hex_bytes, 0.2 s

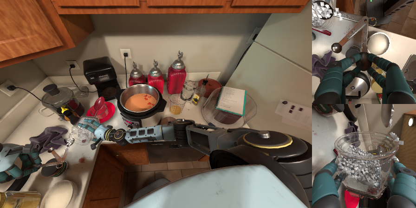R -374 543 270, -94 20 28, -14 -96 25, 104, tips 18 -59 132, 19 61 131, -19 58 132, -19 -57 131. L -481 460 76, 3 100 -9, 28 -9 -95, 13, tips 19 14 131, 19 -15 131, -19 -16 131, -19 15 131. Base. Head -25 49. Camera 679, 0 76 65, 100 0 0

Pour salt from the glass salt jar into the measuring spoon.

7FA7B182584B81189B3358008008008008008008008008008008008008317AE77575B808874FFF800800800800800800800800800800800800800800800800800
